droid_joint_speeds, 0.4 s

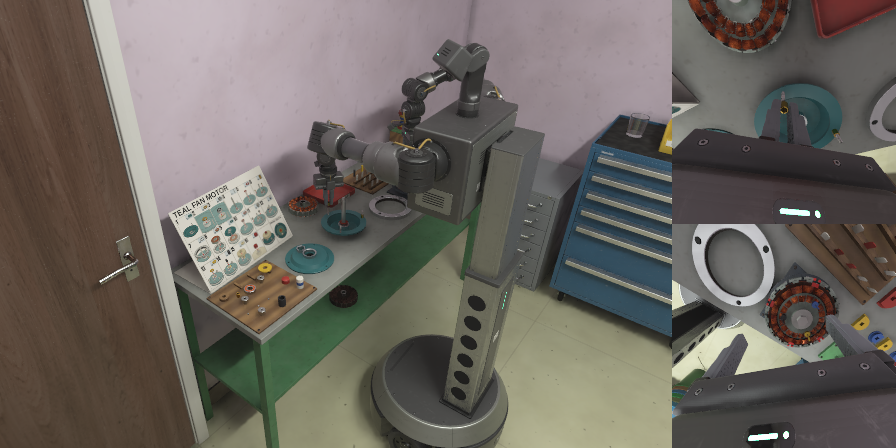R joints 110 54 -123 124 -70 1 -70, 420 -360 185, 0 0 -100, 73 -68 0, 110. L joints 87 -7 -115 60 -67 9 -58, 570 4 84, 0 0 -100, -61 -79 0, 11. Torso joints 805. Base. Camera -494 1378 1121, 50 -67 -55, -80 -60 0

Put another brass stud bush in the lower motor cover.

[0.00, -0.01, 0.00, 0.00, 0.00, 0.00, 0.01, 0.00, -0.04, 0.01, -0.02, -0.03, 0.03, -0.01, -0.03, 0.93, 0.000, 0.000, 0.000, 0.000]
